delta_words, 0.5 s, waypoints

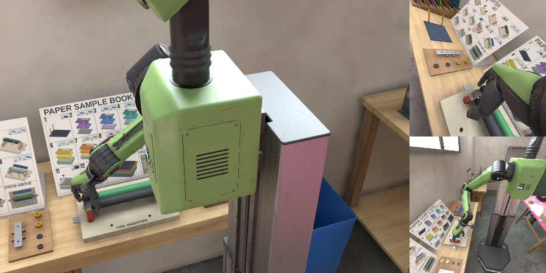R -363 955 995, 4 100 -2, -82 4 57, 44, tips 15 6 124, 15 87 126, 7 44 74, -10 40 66. Base. Camera 1052, -1 58 81, 100 1 0

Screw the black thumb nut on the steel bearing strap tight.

R left 2 down 1 away 23 tipaway 1 cw 2 tipleft 1 close 1t500500500i500500500m500500499r500499500 B500500500
